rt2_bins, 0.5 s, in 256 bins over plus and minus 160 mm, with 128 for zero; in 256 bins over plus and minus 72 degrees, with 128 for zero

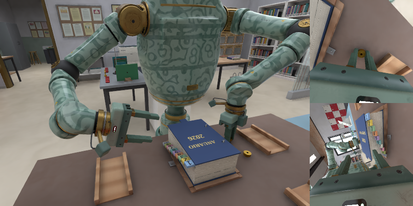R 347 -275 155, 8 95 -31, -2 -31 -95, 65. L 335 63 14, 1 0 -100, -27 96 0, 22. Base. Camera 713 -401 403, -86 33 -40, 37 93 -3

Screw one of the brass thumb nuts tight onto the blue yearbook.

0 128 128 128 128 128 128 104 128 127 174 128 128 137 228 128 128 128
